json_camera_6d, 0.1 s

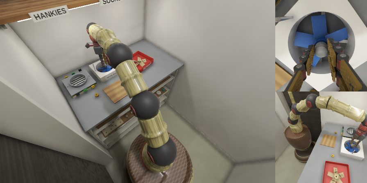R -283 -233 952, 1 60 80, -3 -80 60, 27. Base. Camera 1512, 0 -60 -80
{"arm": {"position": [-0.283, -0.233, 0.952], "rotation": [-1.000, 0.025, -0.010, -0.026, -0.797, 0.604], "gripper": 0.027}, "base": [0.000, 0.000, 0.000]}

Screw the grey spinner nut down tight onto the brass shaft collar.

{"arm": {"position": [-0.283, -0.234, 0.952], "rotation": [-0.891, -0.363, 0.273, 0.454, -0.723, 0.521], "gripper": 0.018}, "base": [0.000, 0.000, 0.000]}
